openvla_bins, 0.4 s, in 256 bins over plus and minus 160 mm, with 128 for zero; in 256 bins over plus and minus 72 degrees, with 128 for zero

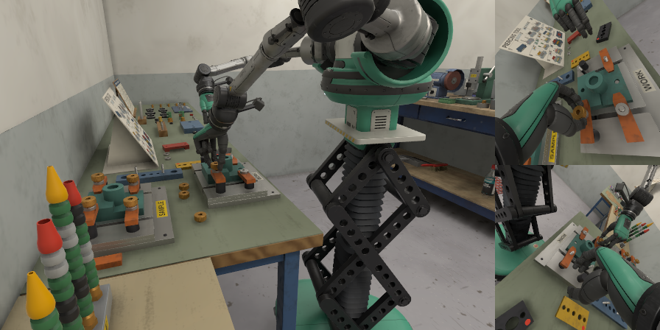R -108 -119 1088, 2 95 33, 40 29 -87, 37, tips 15 21 124, 23 73 126, 6 73 125, -10 40 66, -22 39 60. L -89 -3 859, 1 95 33, 60 26 -76, 22, tips 16 -27 124, 24 -64 125, 6 -65 125, -10 -42 56, -22 -41 51. Base. Camera 381, -1 -94 -33

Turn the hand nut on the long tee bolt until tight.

128 128 128 128 128 128 100 128 128 128 128 128 128 128 128 128 128 128 128 128 128 128 128 128 128 128 168 142 20 128 127 128 128 128 128 128 128 128 128 128 128 128 128 128 128 128 128
